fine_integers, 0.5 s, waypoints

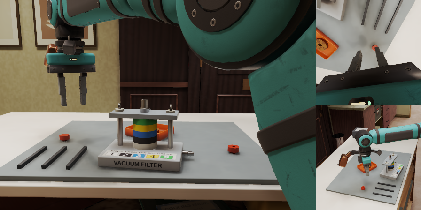R 908 91 127, 0 0 -100, -4 100 0, 38. Base. Camera 219 211 231, 87 -47 -17, -47 -88 0
90799,9135,12747,556,-31386,62,3781,0,0,0

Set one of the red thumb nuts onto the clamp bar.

94370,11496,5725,3604,-31263,8,3781,12,5,0
